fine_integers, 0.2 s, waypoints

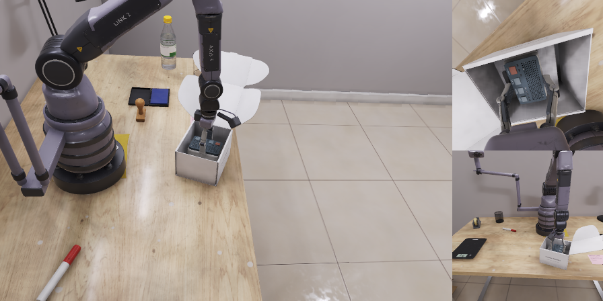R 338 27 960, -1 0 -100, -35 -94 0, 55. Camera 278 -722 1626, 12 73 -68, 99 -8 9
33826,2748,95983,30895,-5579,-77,5456

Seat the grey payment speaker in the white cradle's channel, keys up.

33812,2742,95284,30920,-5436,-73,4309
